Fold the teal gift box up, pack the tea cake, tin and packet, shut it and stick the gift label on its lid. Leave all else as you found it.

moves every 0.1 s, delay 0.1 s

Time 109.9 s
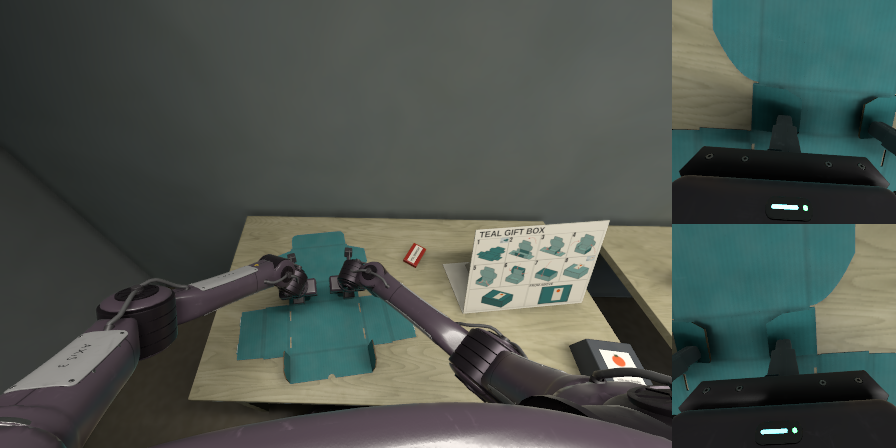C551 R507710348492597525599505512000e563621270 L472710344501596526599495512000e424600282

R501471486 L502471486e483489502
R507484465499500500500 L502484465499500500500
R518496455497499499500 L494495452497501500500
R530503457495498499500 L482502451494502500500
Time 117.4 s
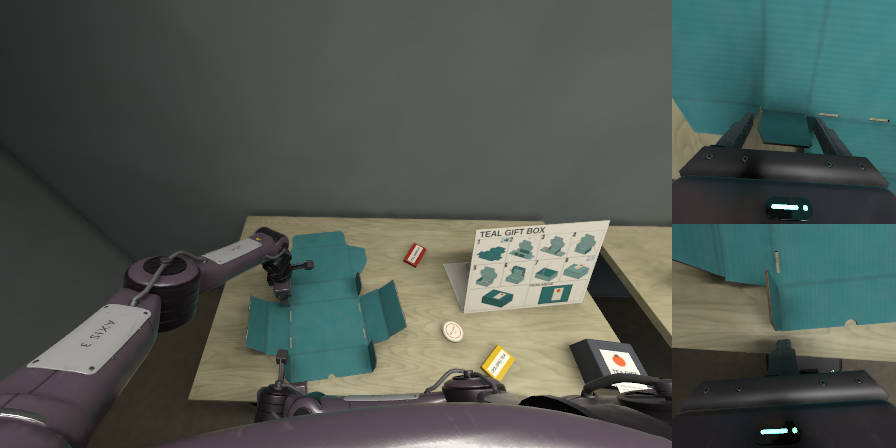C551 R468708275497596526599500512000e556627256 L459709346499600504512504401088e435593290

hold
hold
R501499499
hold
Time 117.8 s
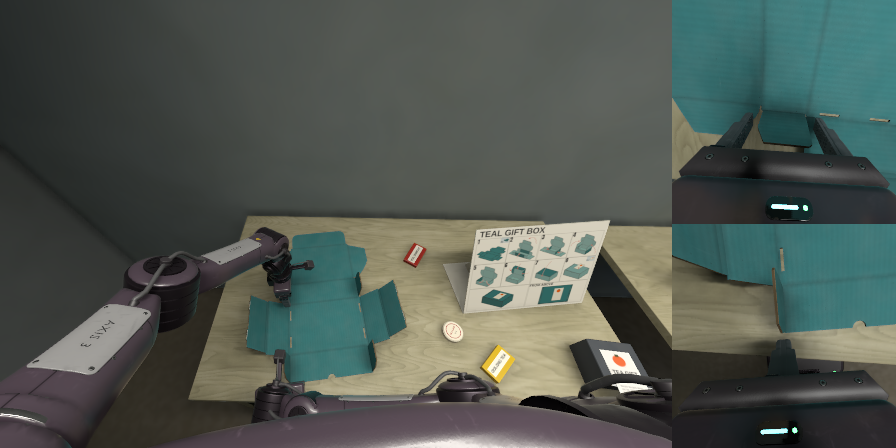C551 R467710275497597526599500512000e554627255 L459709346499600504512504401088e435593290

hold
L500499498
L500499497
hold
hold
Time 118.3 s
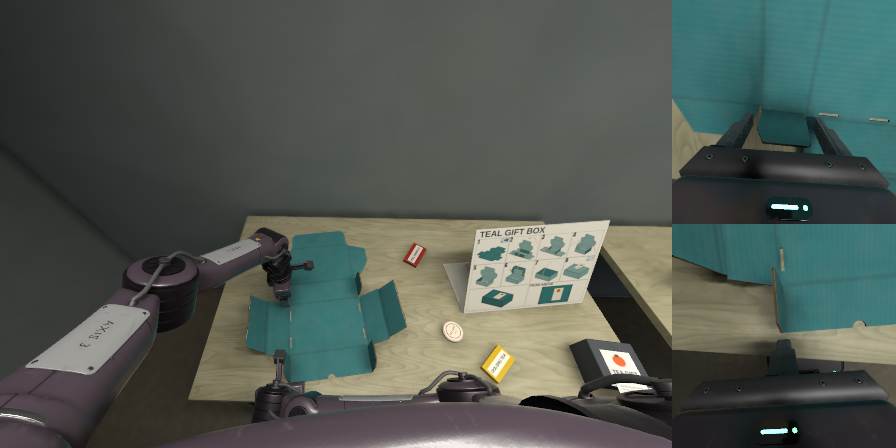C551 R467710275497596526599500512000e554627255 L459709346499600504512504401088e435593290

hold
R501499504 L501498492
R500499508 L502498487
R500498507 L501498488
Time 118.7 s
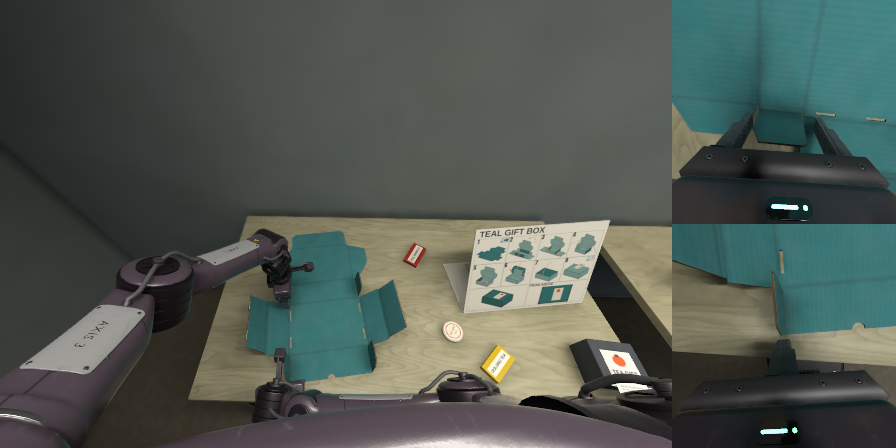C551 R467710277497596526599500512000e554627255 L459709344499600504512504401088e433592290

R499495507502499500500 L501498491
R499488513506500501500 L501497491499500500500
R499481519509500502500 L503495491
R500481526511501502500 L502495490
